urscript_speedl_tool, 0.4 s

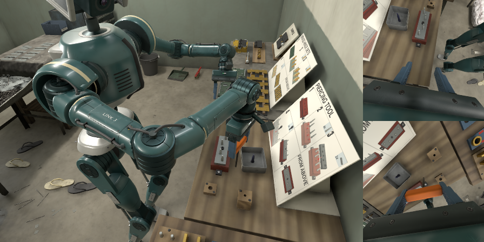R 155 537 536, 0 100 0, -61 0 -79, 79. L 155 582 901, -14 82 -55, -97 1 26, 58. Base. Camera 1548, -4 62 78, 100 6 0

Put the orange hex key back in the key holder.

speedl(in_tool([0.140, 0.134, 0.018, 0.00, 0.00, -0.85]), a=5) # right
rq_move(104) # right
speedl(in_tool([0.000, 0.000, 0.000, 0.00, 0.00, 0.00]), a=5) # left
rq_move(121) # left
set_base([0.000, 0.000, 0.000])
